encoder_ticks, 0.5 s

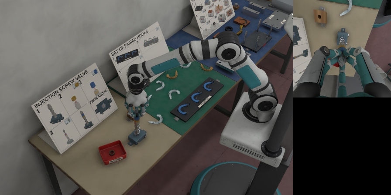R joints -28 30 89 0 61 -93, 576 276 208, 0 0 -100, -52 85 0, 24, tips 0 -19 145, 18 -6 145, 12 16 145, -12 17 145, -19 -6 145. Torso joints 670. Base. Camera -34 1264 1512, 34 -61 -72, -87 -49 0
1729,2390,3060,2049,2739,985,24,0,-19,145,18,-6,145,12,16,145,-12,17,145,-19,-6,145,670,0,0,2048

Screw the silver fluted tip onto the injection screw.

1730,2394,3057,2050,2741,1686,9,0,-4,137,0,-1,134,-3,1,133,0,0,132,3,-2,132,670,0,0,2048
